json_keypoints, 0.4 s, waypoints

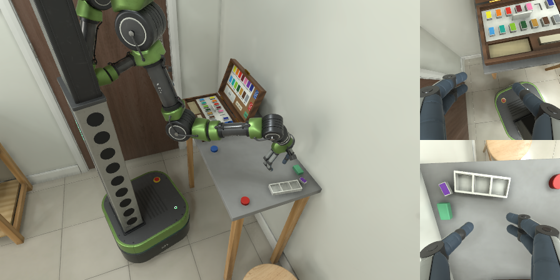R 447 -564 895, 1 0 -100, -98 19 -1, 57, tips 0 -37 145, 12 36 146, -12 37 146. L 333 153 912, 48 -14 -87, -47 -88 -12, 78, tips 0 48 145, 12 -47 147, -12 -47 146. Base. Camera -208 -986 1700, 43 59 -68, 82 -57 2
{"right": {"points": [446.0, -564.0, 1014.9, 484.3, -571.6, 895.1, 409.1, -556.8, 894.7], "thumb": [0.0, -37.5, 145.1], "index": [11.5, 36.0, 146.2], "middle": [-11.5, 36.6, 146.4]}, "left": {"points": [275.8, 169.0, 1015.7, 310.3, 109.9, 905.7, 356.0, 195.6, 917.5], "thumb": [0.0, 47.9, 145.2], "index": [11.5, -47.4, 146.6], "middle": [-11.5, -46.6, 146.4]}, "base": [0.0, 0.0, 0.000]}

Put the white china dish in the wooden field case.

{"right": {"points": [447.2, -634.8, 989.8, 482.5, -650.1, 869.8, 411.7, -620.3, 869.8], "thumb": [0.0, -37.3, 144.9], "index": [11.5, 36.3, 146.2], "middle": [-11.5, 36.9, 146.4]}, "left": {"points": [275.8, 169.4, 1015.7, 310.2, 110.0, 905.6, 356.2, 196.4, 917.5], "thumb": [0.0, 48.2, 145.2], "index": [11.5, -47.2, 146.6], "middle": [-11.5, -47.0, 146.4]}, "base": [0.0, 0.2, 0.000]}
